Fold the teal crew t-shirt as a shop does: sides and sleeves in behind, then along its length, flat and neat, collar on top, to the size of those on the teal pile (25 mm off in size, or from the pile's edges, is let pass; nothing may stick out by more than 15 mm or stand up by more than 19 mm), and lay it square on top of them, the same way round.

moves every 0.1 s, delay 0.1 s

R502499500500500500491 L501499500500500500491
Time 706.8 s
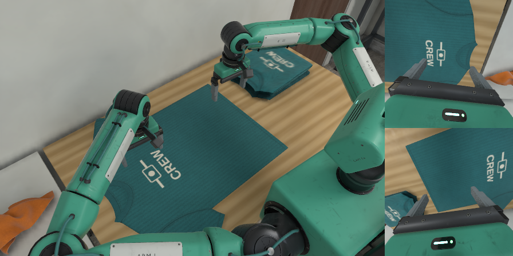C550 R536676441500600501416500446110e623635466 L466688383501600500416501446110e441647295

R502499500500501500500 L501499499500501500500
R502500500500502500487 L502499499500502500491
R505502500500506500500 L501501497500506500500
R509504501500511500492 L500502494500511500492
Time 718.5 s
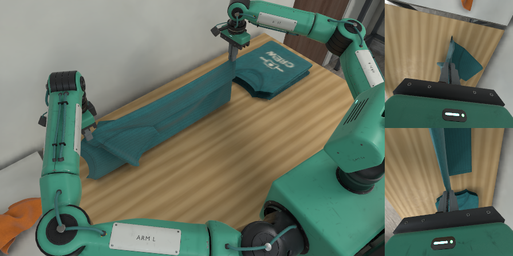C550 R545684496500600500438500578004e633641470 L423684398500600500438500578004e440649308

hold
hold
hold
hold
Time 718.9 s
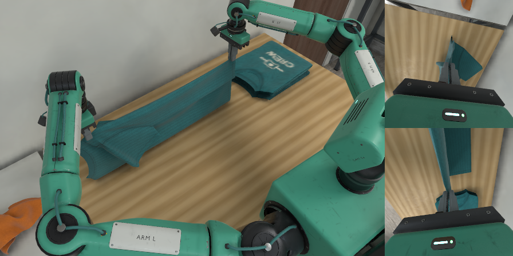C550 R545683496500600500438500578004e633641470 L422684399500600500438500578004e440649309

R503499499
hold
hold
hold
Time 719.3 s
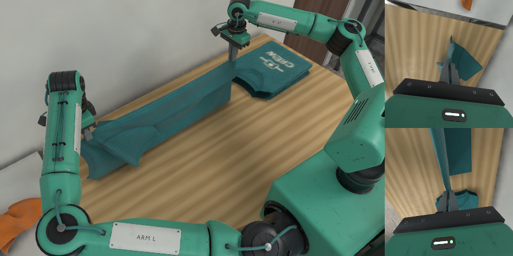C550 R545683496500600500438500578004e633641470 L422684399500600500438500578004e440649309

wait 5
R501499500500500501500
R501499501501500501500 L501498500501500501500
R500500503503500503500 L499498502503500502500
R498499504505500505500 L497499504505500504500
R496500507508500506500 L495500506508500507500
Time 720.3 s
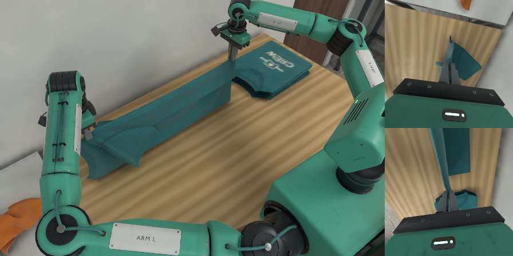C550 R544684497498600502438497578004e634642470 L422684399498600502438497578004e440649308

R495501508510500508500 L494500508510500508500
R494502509511500509500 L494501508510500509500
R494502509511500509500 L494502508510500509500
R495502509510500509500 L494503509511500509500
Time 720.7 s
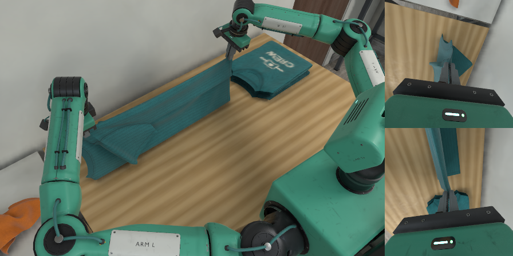C550 R542684500487598516439480576004e638642470 L419685402488598515439480577004e439651304

R495503509510500509500 L493503508511500508500
R496503507509500507500 L495501506509500507500
R497502505507500506500 L497501504507500506500
R499500503504500504500 L498501503504500504500
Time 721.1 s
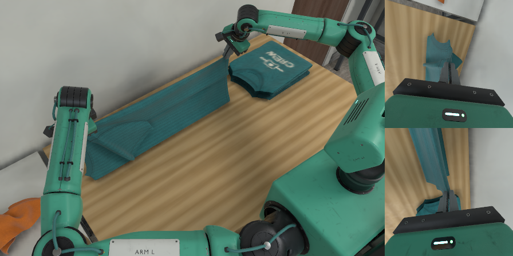C550 R539686504477593528442463573004e643644471 L416686406478593529442464573004e439654298

R501499502502500502500
R501499500 L501498500501500501500
hold
R501499499
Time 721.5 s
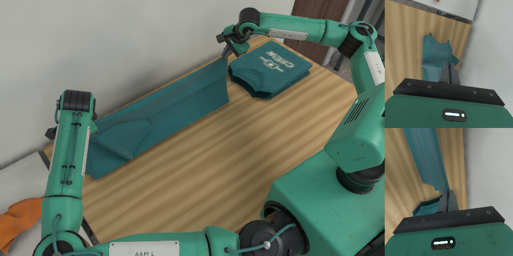C550 R538686505472590533444457571004e645645471 L415687407474590533444457571004e439655297

hold
hold
hold
hold
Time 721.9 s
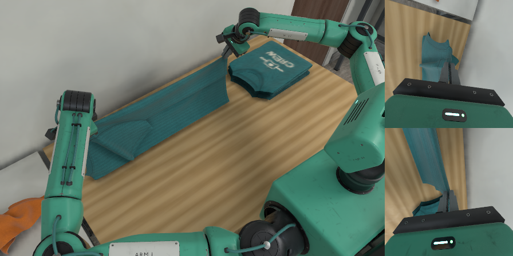C550 R538686505472590533444457571004e644645471 L415687407473590534444457571004e439655297

hold
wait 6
L501499499
Re498497500 Le500495502
R502500500
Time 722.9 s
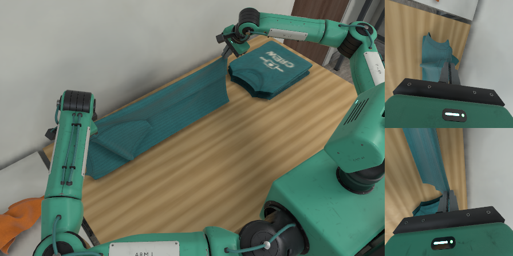C550 R538686505472590533444457571004e644645471 L415687407473590534444457571004e439655297

Re498495501 L501499499e500493502
Re498494501 Le499491502
Re498492502 L501499500e499489502
Re498492502 Le499489502
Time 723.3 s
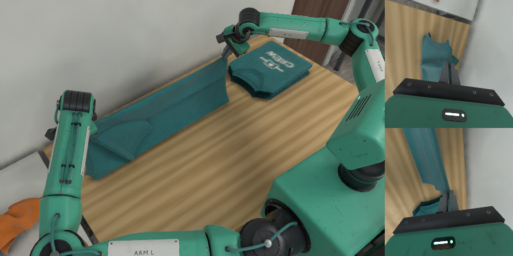C550 R538686505472590533444457571004e645642471 L415687407473590534444457571004e439652296

Re498490502 Le499487501
Re498490502 Le499486501
Re498490502 Le499485502
Re498490502 Le499486502
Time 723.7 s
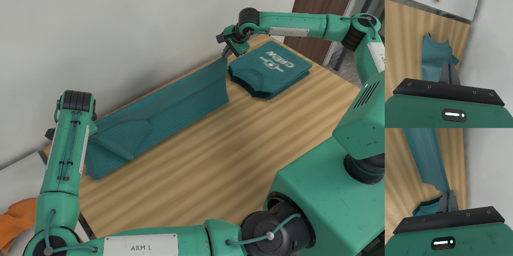C550 R538686505472590533444457571004e645638472 L415687407473590534444457571004e439646296

Re498490501 Le499486502
Re497490501 Le499486503
Re497491501 Le499488503
Re497492501 L501498499e499489503
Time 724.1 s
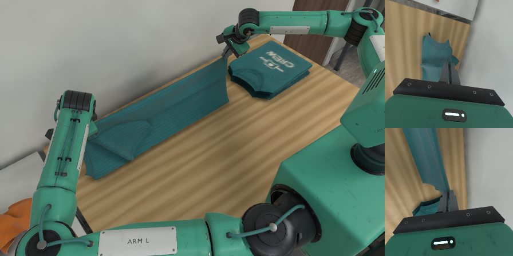C550 R538687505473590533444457571004e645633473 L415687407473590534444457571004e439640295

Re497494501 Le499491503
hold
R501498499e497497500 L501497499e499495503
Le500495503
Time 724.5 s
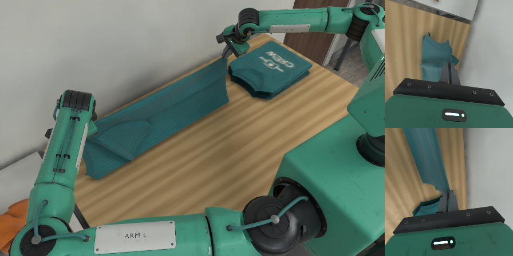C550 R538687505472590533444457571004e645629473 L415687407474590534444457571004e439636295

Re498499500 Le500497504
R502498500 L501498500
hold
hold
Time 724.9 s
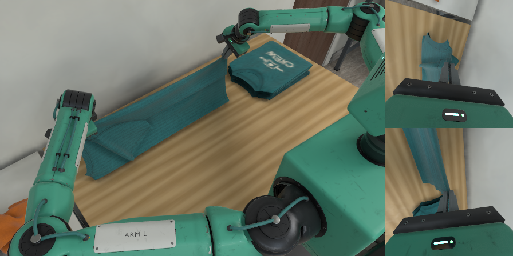C550 R538686505472590533444457571004e645629473 L415687407474590534444457571004e439635295

hold
hold
hold
hold
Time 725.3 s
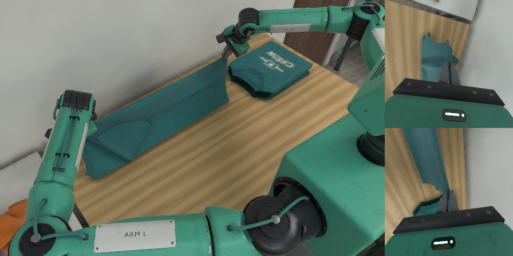C550 R538686505472590533444457571004e645629473 L415687407474590534444457571004e439635295

hold
R502500499 L502499499
R502501499 L502501499
R503505498 L503504497
R505508496 L504507495
R509511491 L508511491
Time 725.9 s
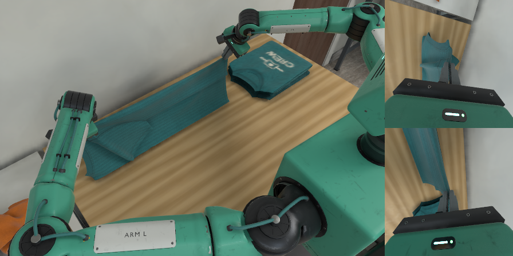C550 R538688505472590533444457571004e645629473 L416688407474590534444457571004e439635295

R512512486 L512512487
R515511482 L515510482
R518508480 L517507480
R519505479 L518504479
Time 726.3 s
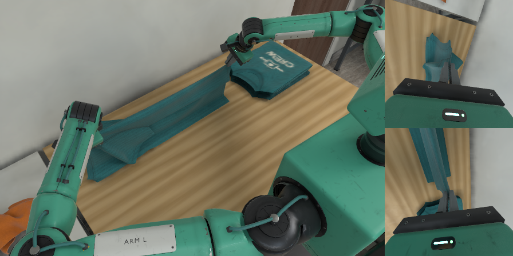C550 R542693499472590533444457570004e650631473 L420693401473590534444457571004e440637289

R519503479 L519503478
R519502479 L519502478
R519502479501500499500 L518502478
R518501478 L518501478
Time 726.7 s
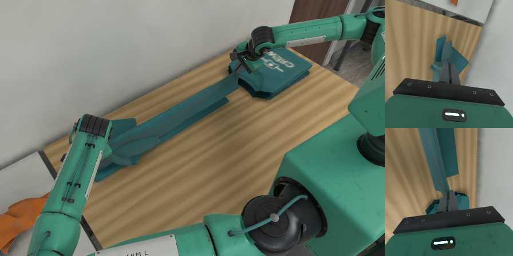C550 R549695491472590534444456570004e657632472 L427695393473590534444457570004e442638280

R518500478e514498498 L518500478500499501500
R519500478e513496497 L518500478
R519501479 L519500479500500500500e507500483
R518501480 L518500480
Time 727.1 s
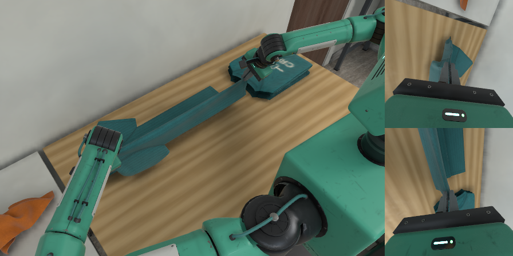C550 R557695482473590534444456570004e664631471 L434696383472590534443456570004e444639271

R516500482 L515499482
R513501485 L512501485
R509500489 L510500489
R506500493 L506499494
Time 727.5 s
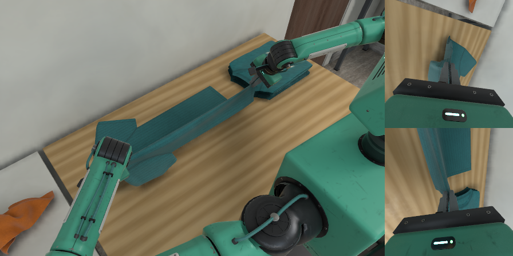C550 R564696473473590534444456570004e669631470 L441697374473590534443456570004e448639263

L503499497
hold
hold
hold
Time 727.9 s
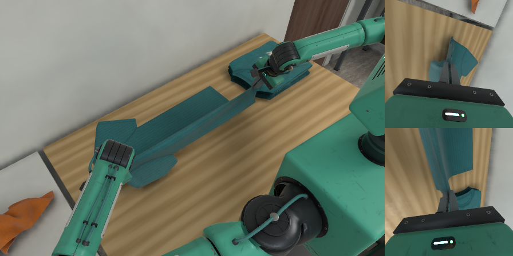C550 R565696471473590534444456570004e670631470 L443697373473590534443457570004e448639262

hold
hold
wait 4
R502499499
R502500499 L502499498
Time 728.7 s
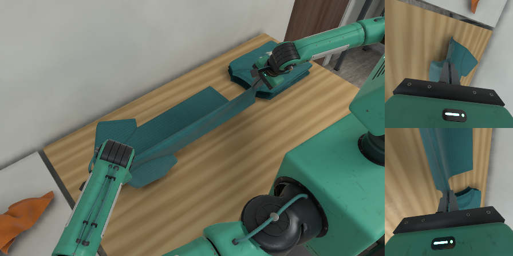C550 R565696471473590534444456570004e670631470 L443697373473590534443457570004e448639262

R503502498 L502501497
R504504496 L503503496
R505506494 L505506495
R507509493 L507509493
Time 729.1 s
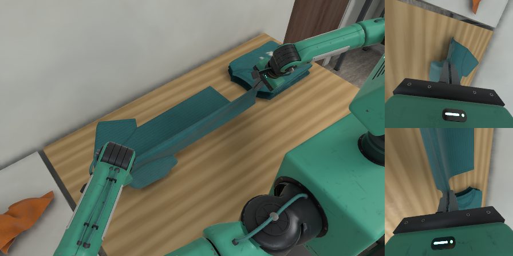C550 R566698470473590534444456570004e670632469 L443698372473590534443457570004e449639261

R509513490 L509512490
R511515488 L510515488
R512516486 L512517486
R513518485 L513517485
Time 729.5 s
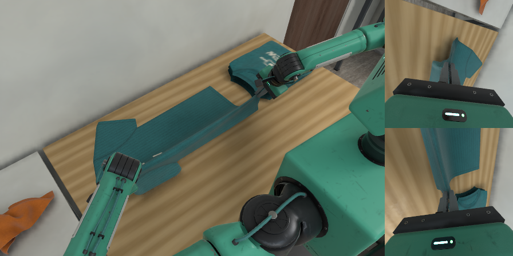C550 R570704466473590534444456570004e672635469 L447705367473590534443457570004e450640258

R513519485 L513518484
R514518485 L513518484
R514518484 L513518484
R514518484 L513517484500500501500
